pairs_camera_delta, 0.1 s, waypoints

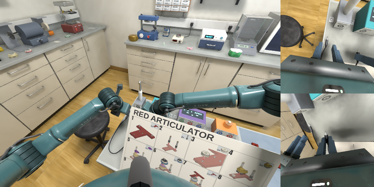R 19 140 599, -39 52 76, 80 60 0, 10. L -84 96 640, 18 39 90, 91 29 -30, 31. Base. Head 0 42. Camera 576, 0 -74 -67

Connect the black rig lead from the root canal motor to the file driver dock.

R: position x=+0 y=+0 z=+0 grip=-10 | L: position x=+1 y=+11 z=+14 rotation rx=+0.0 ry=+0.0 rz=-0.1 grip=-7 | base forward=+0 left=+1 turn_left=+0.0 | head pan=+0.5 tilt=-0.1
